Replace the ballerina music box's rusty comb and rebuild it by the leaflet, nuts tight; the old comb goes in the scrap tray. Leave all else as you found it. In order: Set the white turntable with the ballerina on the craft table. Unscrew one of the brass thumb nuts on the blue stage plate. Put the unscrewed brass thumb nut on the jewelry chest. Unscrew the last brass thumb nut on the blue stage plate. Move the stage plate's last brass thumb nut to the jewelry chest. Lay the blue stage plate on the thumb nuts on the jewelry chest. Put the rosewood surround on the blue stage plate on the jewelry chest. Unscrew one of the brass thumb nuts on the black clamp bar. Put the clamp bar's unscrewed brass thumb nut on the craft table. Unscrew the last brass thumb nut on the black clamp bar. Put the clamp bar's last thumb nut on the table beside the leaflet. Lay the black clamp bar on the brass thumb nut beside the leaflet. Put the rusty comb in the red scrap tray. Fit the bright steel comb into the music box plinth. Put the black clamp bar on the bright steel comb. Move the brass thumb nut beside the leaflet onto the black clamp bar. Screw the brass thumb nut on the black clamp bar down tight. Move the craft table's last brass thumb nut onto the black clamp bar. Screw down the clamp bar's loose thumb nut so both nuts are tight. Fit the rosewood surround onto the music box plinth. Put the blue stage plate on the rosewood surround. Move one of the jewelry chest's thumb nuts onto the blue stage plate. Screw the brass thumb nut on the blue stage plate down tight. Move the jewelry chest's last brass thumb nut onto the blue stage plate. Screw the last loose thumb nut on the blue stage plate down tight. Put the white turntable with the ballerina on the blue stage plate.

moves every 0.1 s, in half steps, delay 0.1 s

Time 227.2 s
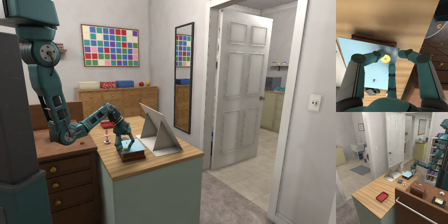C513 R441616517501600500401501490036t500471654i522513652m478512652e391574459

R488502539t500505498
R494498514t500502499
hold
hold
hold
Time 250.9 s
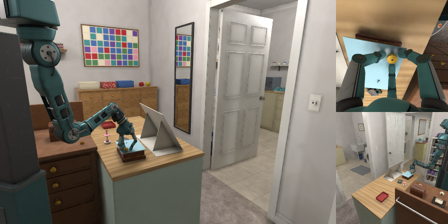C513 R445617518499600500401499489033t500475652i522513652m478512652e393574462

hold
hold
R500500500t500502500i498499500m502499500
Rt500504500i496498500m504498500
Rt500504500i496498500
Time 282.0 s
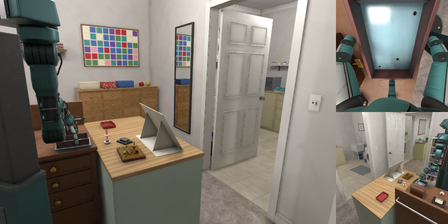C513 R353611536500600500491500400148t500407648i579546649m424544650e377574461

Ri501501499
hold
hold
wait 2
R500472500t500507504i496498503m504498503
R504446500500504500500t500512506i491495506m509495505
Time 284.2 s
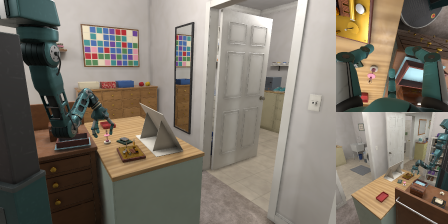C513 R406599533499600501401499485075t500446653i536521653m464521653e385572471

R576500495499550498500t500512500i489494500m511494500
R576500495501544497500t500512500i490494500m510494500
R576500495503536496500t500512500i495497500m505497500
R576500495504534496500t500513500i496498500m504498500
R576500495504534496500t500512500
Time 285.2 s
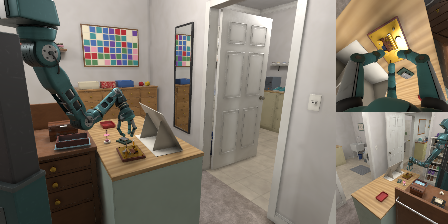C513 R448600531504600505417500556033t500473653i521512652m479512652e401566483

R555530497501538502500t500501500
R533544499498536505500
R512550501498530505500
R500544500497524504500
R500532500498518501500
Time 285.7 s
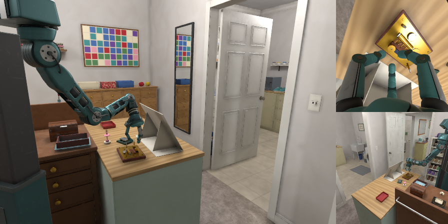C513 R458610531501600503439499579033t500475653i521512652m479512653e410561488

R500516500498510501500
hold
hold
hold
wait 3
R500520500498516501500
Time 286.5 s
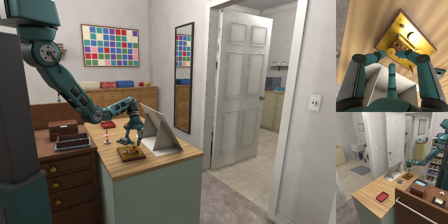C513 R457613531501600502444499583033t500475653i521512652m479512653e411559489

R504540498498528501500
R507542487498522501500
R511532477498510501500
R512518471500504500500
R510506475
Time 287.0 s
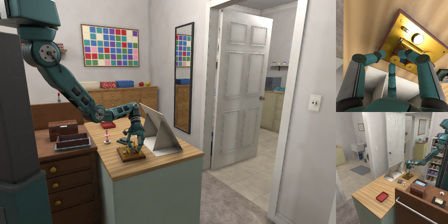C513 R459621527500600500457500590033t500475653i521512652m479512653e413558490

R489500496
R469500518500498500500
R457500530500494500500
R455502531501490502500
R488500529500498500500m504498498
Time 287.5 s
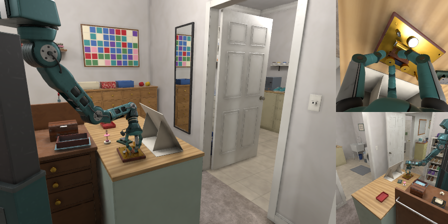C513 R454622530500600501455500589035t500475653i521512652m476514653e411560489

R526498525500506500500
R547498523500506500500
R554498527
R535500521t500506498
Rt500503499
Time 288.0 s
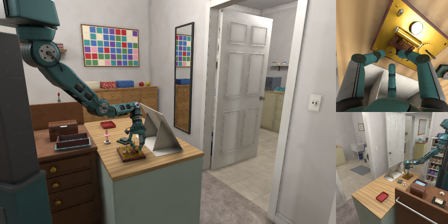C513 R461621535500600500457500590034t500474653i521512653m478512652e416552497

R498500501500500500500t500501500
R497498499
Rt500499500
Ri501501500
hold
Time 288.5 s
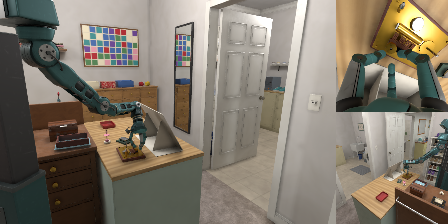C513 R461621536500600500457500590033t500475652i521512652m478512652e418550498

R503502501
hold
hold
R498500479
R498500456
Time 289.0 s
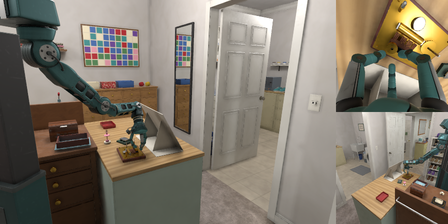C513 R462621536500600500457500590034t500474652i522513652m478512652e418550498

R496502444
R493502445
R481500476i494497498
R467500510i497498499
R457500530500494500500i499499500
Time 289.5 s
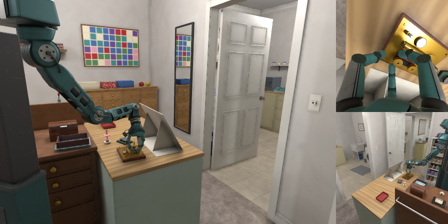C513 R459621526500600501457499590034t500474652i522513652m478513652e413559488

R455502536500490500500m502499500
R486502530498498501500
R526498525498506501500
R550498524500506500500
R554498522t500504499
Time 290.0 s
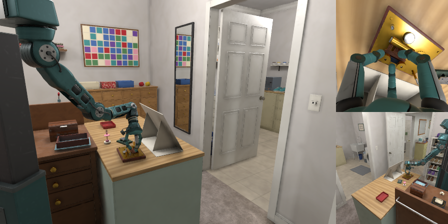C513 R456622533500600499457501590037t500470653i522513652m478513652e413556493

R532500497t500506499
R508502467
R494500447t500501500
R488498441t500499500
R481498471
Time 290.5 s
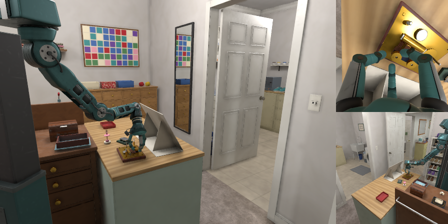C513 R460622528500600500457500590036t500476652i526515654m478513653e415556492

R469500509
R459504530501494502500
R455504536501490502500
R486502530498496501500m504498499
R524498526498506501500
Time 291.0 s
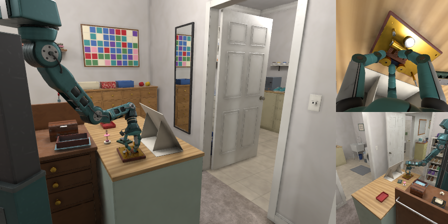C513 R453622531500600501454500589034t500474652i522513653m477513653e410560489

R550496524500508500500
R556498523t500504499
R535500498t500506498
R508502467
R492500448t500501500
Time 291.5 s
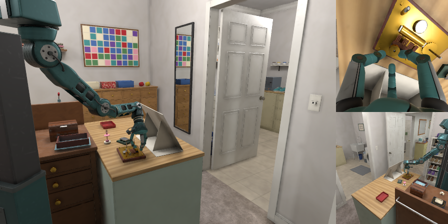C513 R462622534500600500457500590034t500475652i522513653m478512653e417551497

R487498439t500499500
R480498470i495497498
R468500507
R460504531500494500500i499500500
R455504536501488502500
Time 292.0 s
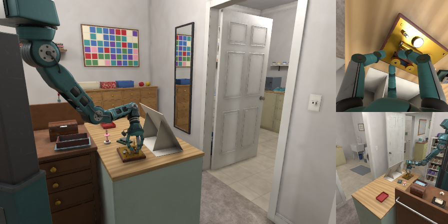C513 R457621527501600501457500590037t500474652i522513652m475515654e412559489

R484502530498496501500
R523498524498508501500
R549496522t500501500
R556498523t500505500
R536500500t500507499
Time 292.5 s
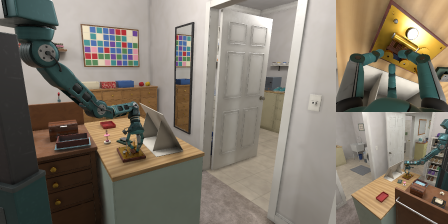C513 R459621534500600500457500590036t500471653i522513653m478513653e415554495

R508502467t500503500
R491500446t500500499
R486498440t500499500
R480498470i495497498
R470500508
